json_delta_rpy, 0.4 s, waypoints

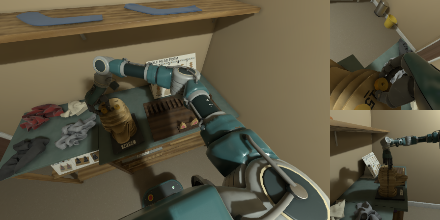R 542 151 274, 0 1 -100, -32 95 1, 23, tips 15 27 125, 24 66 125, 7 64 125, -10 40 66, -22 39 59. Base. Head -20 53. Camera 125 -27 720, 56 -20 -80, -34 -94 0

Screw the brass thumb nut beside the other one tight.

{"arm": {"position": {"x": -0.4, "y": -0.2, "z": -0.2}, "rotation": {"roll": -0.1, "pitch": 0.0, "yaw": 0.7}, "grip": 0.05, "thumb": {"thumb_x": 1.8, "thumb_y": 21.2, "thumb_z": -7.2}, "index": {"index_x": -2.0, "index_y": -10.1, "index_z": -3.0}, "middle": {"middle_x": -0.6, "middle_y": -8.6, "middle_z": -4.1}, "ring": {"ring_x": 0.0, "ring_y": 0.3, "ring_z": -3.9}, "little": {"little_x": 1.2, "little_y": 0.0, "little_z": -3.4}}, "base": {"forward": 0.1, "left": -0.3, "turn_left": 0.0}, "head": {"pan": 0.1, "tilt": -0.1}}
